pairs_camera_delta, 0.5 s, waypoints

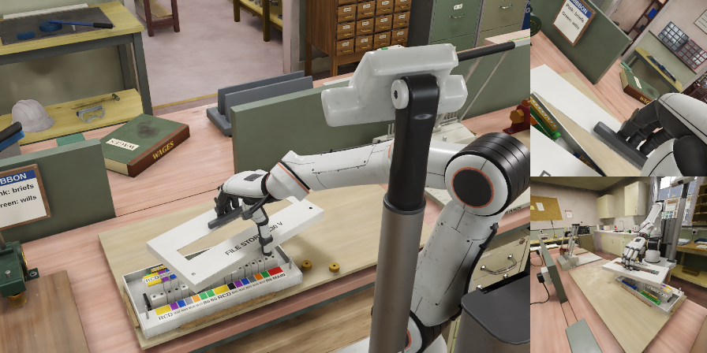R -59 121 1390, -7 73 68, -65 -55 52, 136, tips 21 -29 167, 30 133 179, 6 134 178, -18 134 173, -39 134 152. Base. Camera 1009, -3 -84 -53

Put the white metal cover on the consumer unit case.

position x=-65 y=+51 z=-29 rotation rx=+0.2 ry=+11.4 rz=+7.3 grip=-11 thumb thumb_x=-1 thumb_y=+5 thumb_z=+2 index index_x=+0 index_y=-7 index_z=+1 middle middle_x=+0 middle_y=-3 middle_z=+0 ring ring_x=+0 ring_y=-3 ring_z=+0 little little_x=+0 little_y=+0 little_z=+0 | base forward=+0 left=+0 turn_left=+0.0
